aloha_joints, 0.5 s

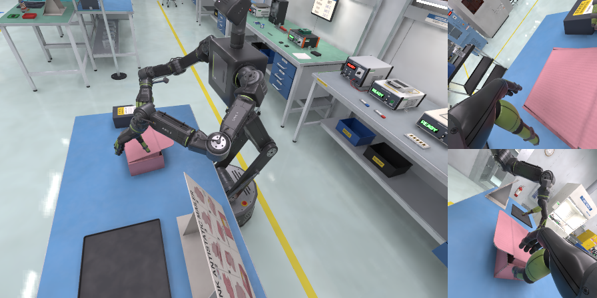R joints 34 45 -40 110 87 -54 -35, 439 -87 140, 11 33 -94, 28 89 35, 40, tips 15 19 124, 21 75 125, 4 74 125, -12 76 122, -27 77 109. L joints 61 37 -58 94 57 -74 18, 551 148 141, -9 7 -99, -87 49 11, 96, tips 15 12 123, 21 -105 124, 4 -106 125, -13 -106 122, -28 -103 103. Torso joints 449. Base. Camera 556 962 855, -35 -65 -67, -91 41 8
[1.059, 0.650, -1.019, 1.633, 0.998, -1.292, 0.311, 1.00, 0.015, 0.012, 0.123, 0.021, -0.105, 0.124, 0.004, -0.106, 0.125, -0.013, -0.106, 0.122, -0.028, -0.103, 0.103, 0.593, 0.791, -0.694, 1.927, 1.514, -0.949, -0.613, 0.42, 0.015, 0.019, 0.124, 0.021, 0.075, 0.125, 0.004, 0.074, 0.125, -0.012, 0.076, 0.122, -0.027, 0.077, 0.109, 0.449, 0.000, 0.000, 0.000]

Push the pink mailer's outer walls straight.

[1.154, 0.421, -1.062, 1.265, 1.172, -1.278, -0.163, 1.00, 0.015, 0.012, 0.123, 0.022, -0.105, 0.124, 0.004, -0.106, 0.125, -0.013, -0.106, 0.122, -0.028, -0.104, 0.102, 0.401, 0.642, -0.736, 2.249, 0.653, -0.959, 0.168, 0.42, 0.015, 0.019, 0.124, 0.021, 0.075, 0.125, 0.004, 0.074, 0.125, -0.012, 0.076, 0.122, -0.027, 0.077, 0.109, 0.449, 0.000, 0.000, 0.000]
